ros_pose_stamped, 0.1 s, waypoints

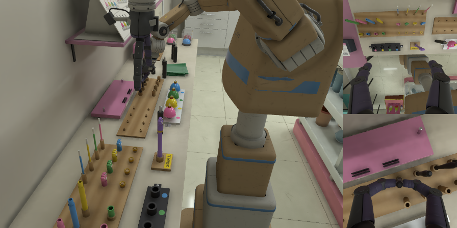R 492 -412 71, 38 -14 -91, -35 -94 0, 9, tips 0 -14 129, 0 11 129. L 342 225 409, 0 0 -100, 0 -100 0, 126, tips 0 75 146, 0 -74 147. Base. Camera 216 854 677, 7 -85 -52, -99 -10 3
right_pose: {position: {x: 0.4918, y: -0.4116, z: 0.0710}, orientation: {x: 0.962, y: -0.173, z: 0.206, w: 0.036}}
right_gripper: {position: 0.0086}
right_thumb: {thumb_x: 0.0000, thumb_y: -0.0138, thumb_z: 0.1286}
right_index: {index_x: 0.0000, index_y: 0.0114, index_z: 0.1291}
left_pose: {position: {x: 0.3418, y: 0.2249, z: 0.4088}, orientation: {x: -1.000, y: 0.000, z: 0.001, w: 0.000}}
left_gripper: {position: 0.1261}
left_thumb: {thumb_x: 0.0000, thumb_y: 0.0746, thumb_z: 0.1460}
left_index: {index_x: 0.0000, index_y: -0.0740, index_z: 0.1466}
base: {forward: 0.0000, left: 0.0000, turn_left: 0.000}

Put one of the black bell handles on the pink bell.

right_pose: {position: {x: 0.4869, y: -0.4047, z: 0.0990}, orientation: {x: 0.962, y: -0.174, z: 0.205, w: 0.037}}
right_gripper: {position: 0.0000}
right_thumb: {thumb_x: 0.0000, thumb_y: -0.0063, thumb_z: 0.1248}
right_index: {index_x: 0.0000, index_y: -0.0004, index_z: 0.1231}
left_pose: {position: {x: 0.3416, y: 0.2251, z: 0.4088}, orientation: {x: -1.000, y: 0.000, z: 0.000, w: 0.000}}
base: {forward: 0.0000, left: -0.0001, turn_left: 0.000}
